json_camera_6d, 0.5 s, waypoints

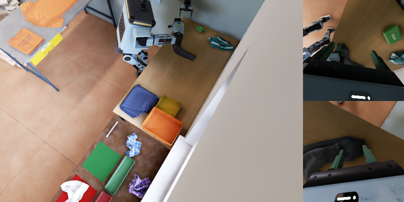R 283 -749 2154, 3 47 88, -6 -88 47, 54. L 377 -946 2068, -2 60 80, 97 19 -11, 110. Base. Camera 1725, -3 -39 -92
{"right": {"position": [0.283, -0.749, 2.154], "rotation": [-0.998, 0.066, -0.001, -0.059, -0.883, 0.466], "gripper": 0.054}, "left": {"position": [0.377, -0.946, 2.068], "rotation": [0.222, -0.777, 0.589, 0.975, 0.191, -0.114], "gripper": 0.110}, "base": [0.000, 0.000, 0.000]}

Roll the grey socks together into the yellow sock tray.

{"right": {"position": [0.284, -0.745, 2.165], "rotation": [-0.997, 0.076, -0.003, -0.068, -0.883, 0.464], "gripper": 0.054}, "left": {"position": [0.377, -0.946, 2.068], "rotation": [0.221, -0.777, 0.589, 0.975, 0.191, -0.114], "gripper": 0.110}, "base": [0.000, 0.000, 0.000]}
